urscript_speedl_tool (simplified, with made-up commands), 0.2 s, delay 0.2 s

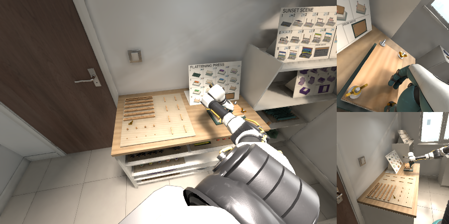R 365 637 596, -1 100 0, 99 1 14, 41, tips 10 16 124, 24 71 126, 6 72 125, -10 40 66, -21 39 60. Base. Head -40 46. Camera 707, 0 72 69, 100 0 0

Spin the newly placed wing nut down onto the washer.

speedl(in_tool([-0.069, 0.026, 0.000, 0.00, 0.00, 0.00]), a=5)
rq_move(173)
set_thumb([0.007, 0.016, -0.002])
set_index([0.000, 0.000, 0.000])
set_middle([0.000, 0.000, 0.000])
set_ring([0.000, 0.000, 0.000])
set_little([0.000, 0.000, 0.000])
set_base([0.001, 0.000, 0.00])
set_head([0.00, 0.00])
